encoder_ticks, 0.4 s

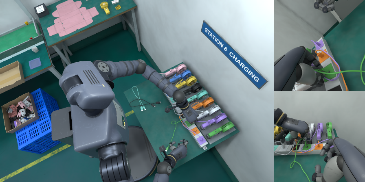R joints -2 60 -47 126 -10 -26 105, 379 -129 122, 13 66 -74, 99 -7 11, 14, tips 17 27 106, 17 68 108, 6 44 74, -10 41 66, -22 39 60. L joints 44 25 -72 90 52 -44 -19, 505 -21 73, 18 -2 -98, -27 96 -7, 0, tips 15 -39 124, 16 -56 125, 6 -46 63, -10 -43 56, -22 -42 51. Torso joints 814. Base. Camera 234 -307 1224, -1 47 -88, 96 -25 -14
2021,2728,1509,3479,1937,1751,3238,14,17,27,106,17,68,108,6,44,74,-10,41,66,-22,39,60,2547,2330,1229,3066,2644,1552,1830,0,15,-39,124,16,-56,125,6,-46,63,-10,-43,56,-22,-42,51,814,0,0,2048

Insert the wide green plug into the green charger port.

2023,2728,1508,3479,1939,1751,3237,14,17,27,106,17,67,108,6,44,74,-10,41,65,-21,39,59,2543,2323,1226,3045,2649,1566,1815,0,16,-51,119,18,-43,121,6,-45,63,-10,-43,56,-22,-42,51,814,0,0,2048
